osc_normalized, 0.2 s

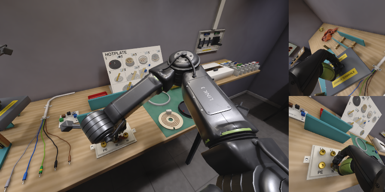R 416 -94 895, 1 1 -100, 83 -55 0, 3, tips 15 37 125, 23 54 125, 6 57 125, -10 41 66, -22 39 60. L 651 248 1047, -1 0 -100, -39 -92 0, 9, tips 16 -35 124, 24 -59 125, 6 -59 125, -10 -43 56, -22 -41 51. Base. Head -32 36. Camera 97 -45 1323, 69 -43 -59, -53 -85 0

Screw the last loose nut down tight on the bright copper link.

[0.006, 0.005, 0.001, -0.003, -0.006, -0.656, 0.84, 0.000, 0.000, 0.000, 0.000, 0.009, 0.001, 0.000, 0.000, 0.000, 0.000, 0.000, 0.000, 0.000, 0.000, 0.000, 0.000, 0.000, 0.000, 0.000, 0.000, 0.000, 1.00, 0.000, 0.000, 0.000, 0.000, 0.000, 0.000, 0.000, 0.000, 0.000, 0.000, 0.000, 0.000, 0.000, 0.000, 0.000, 0.000, 0.000, 0.000, 0.000, 0.000]
